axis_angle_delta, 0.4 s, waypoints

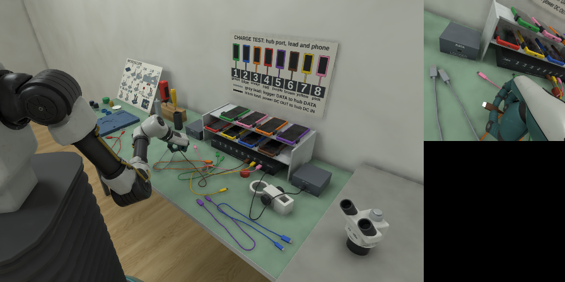R 450 -419 792, 20 7 -98, 31 -95 0, 1, tips 18 35 106, 19 56 108, 7 45 63, -10 43 56, -22 42 51. Base. Camera -536 -470 1442, 85 -9 -52, -13 -99 -4

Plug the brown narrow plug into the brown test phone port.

position: -2.9 -1.5 6.6; rotation: 0.04 -0.23 -0.97 5.9; gripper: 0.0; thumb: 0.1 0.8 -0.4; index: 0.1 -0.7 -0.4; middle: 0.0 0.0 0.0; ring: 0.0 -0.1 0.0; little: 0.0 0.0 0.0
base: 0.0 0.0 0.0
